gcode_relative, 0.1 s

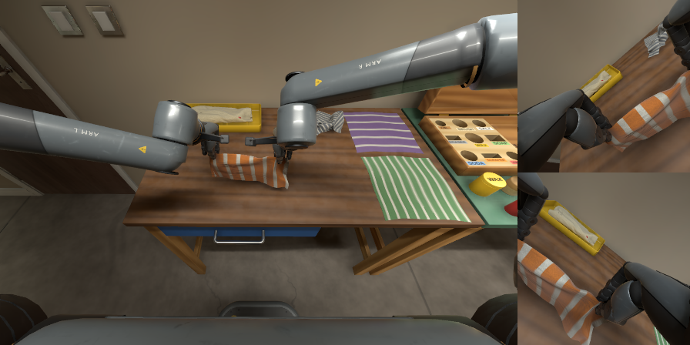R 524 -59 983, 1 -1 -100, 100 -5 1, 0, tips 16 36 124, 24 50 125, 6 51 125, -13 48 121. L 538 135 984, 1 0 -100, -100 6 -1, 0, tips 15 -38 124, 24 -50 125, 6 -50 125, -13 -47 121. Base. Head 0 52. Camera 125 0 1416, 62 0 -79, 0 -100 0

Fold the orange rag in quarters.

T1 G91 G1 X12.0 Y-1.5 Z6.7 A0.0 B0.0 C0.9 S0.0
T2 G91 G1 X10.9 Y-1.1 Z7.0 A-0.1 B0.0 C0.9 S0.0
